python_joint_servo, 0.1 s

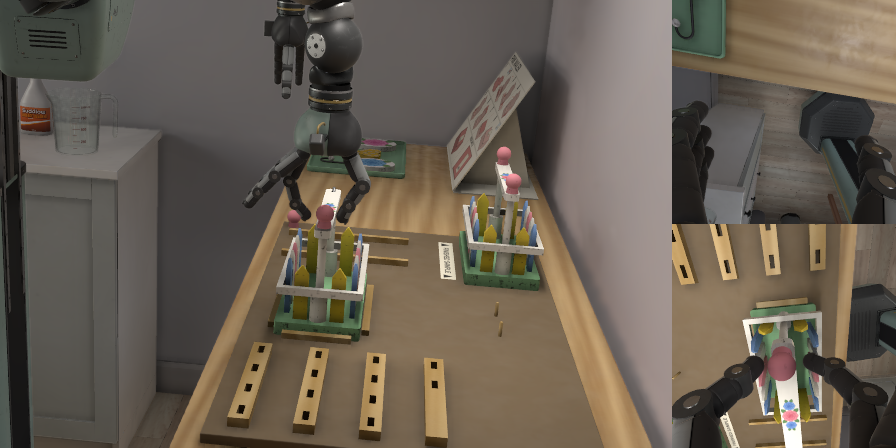R joints 123 57 -132 111 -71 11 -34, 483 -352 202, 1 0 -100, -99 11 0, 35, tips 0 -27 145, 23 102 129, 0 25 146, -23 103 129. L joints 144 74 -145 120 -82 10 -140, 407 425 228, 0 0 -100, 0 -100 0, 126, tips 0 76 145, 23 -74 147, 0 -74 147, -23 -74 147. Torso joints 803. Base. Camera 451 -1675 631, 4 95 -32, 100 -2 7
right.servo_j([2.153, 0.990, -2.311, 1.940, -1.233, 0.197, -0.590])
right.gripper.move(0.035)
right.move_thumb(0.000, -0.027, 0.145)
right.move_index(0.023, 0.102, 0.129)
right.move_middle(0.000, 0.025, 0.146)
right.move_ring(-0.023, 0.103, 0.129)
left.servo_j([2.509, 1.291, -2.527, 2.100, -1.423, 0.167, -2.435])
left.gripper.move(0.126)
left.move_thumb(0.000, 0.076, 0.145)
left.move_index(0.023, -0.074, 0.147)
left.move_middle(0.000, -0.074, 0.147)
left.move_ring(-0.023, -0.074, 0.147)
torso.move(0.803)
base.move(0.000, 0.000, 0.000)

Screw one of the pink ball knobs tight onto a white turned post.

right.servo_j([2.141, 0.995, -2.295, 1.936, -1.244, 0.192, -1.074])
right.move_thumb(0.000, -0.028, 0.145)
right.move_ring(-0.023, 0.102, 0.130)
